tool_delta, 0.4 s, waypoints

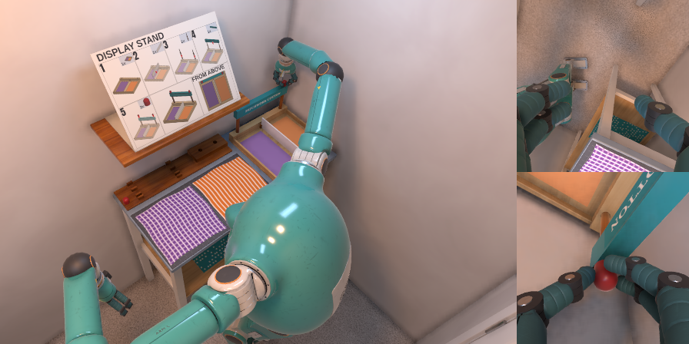R 209 1061 1396, 11 95 28, -97 3 26, 12, tips 0 -15 145, 12 9 144, -12 19 147. L -324 1123 397, 15 99 -1, -89 14 43, 60, tips 0 39 146, 12 -38 146, -12 -38 146. Base. Camera 1270, 7 77 63, 100 -8 0

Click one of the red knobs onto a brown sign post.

R500499501500500500510t500496500i500506500m500506500 L500500500500500500501t500501500i500500500m500500500 B500500500
